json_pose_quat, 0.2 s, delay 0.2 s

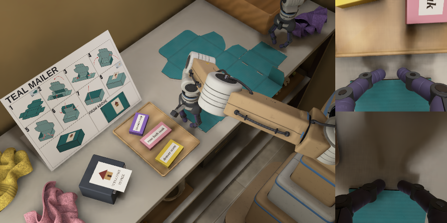R 457 -284 24, -1 0 -100, -100 0 1, 16, tips 0 -16 146, 0 16 146. L 466 280 22, 0 0 -100, 100 -1 0, 15, tips 0 16 146, 0 -15 146. Base. Camera 6 889 1150, 39 -43 -81, -73 -69 1
{"right": {"position": [0.457, -0.284, 0.024], "rotation": [0.004, 0.706, -0.708, -0.005], "gripper": 0.016, "thumb": [0.000, -0.016, 0.146], "index": [0.000, 0.016, 0.146]}, "left": {"position": [0.466, 0.280, 0.022], "rotation": [0.000, 0.711, 0.703, -0.003], "gripper": 0.015, "thumb": [0.000, 0.016, 0.146], "index": [0.000, -0.015, 0.146]}, "base": [0.000, 0.000, 0.000]}

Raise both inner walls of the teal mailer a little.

{"right": {"position": [0.457, -0.283, 0.020], "rotation": [0.002, 0.705, -0.709, -0.001], "index": [0.000, 0.016, 0.147]}, "left": {"position": [0.465, 0.279, 0.018], "rotation": [0.002, 0.711, 0.703, 0.000], "gripper": 0.016, "index": [0.000, -0.016, 0.146]}}
